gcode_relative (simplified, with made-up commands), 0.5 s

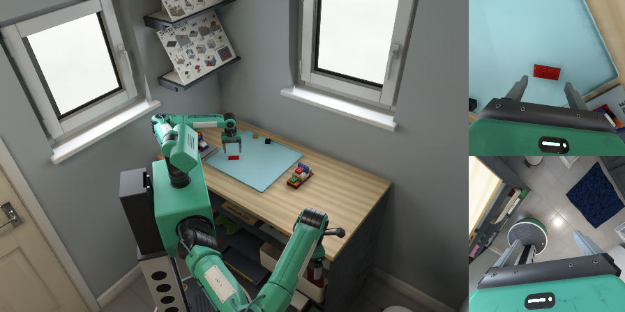R 447 -365 272, 0 0 -100, 0 -100 0, 110. L 349 616 56, 0 0 -100, -97 23 1, 77. Base. Camera 123 -1094 1374, 11 78 -62, 98 -20 -8

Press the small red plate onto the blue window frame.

T2 G91 G1 X1.9 Y-1.9 Z-28.7 A-0.5 B0.0 C0.5 S77.3
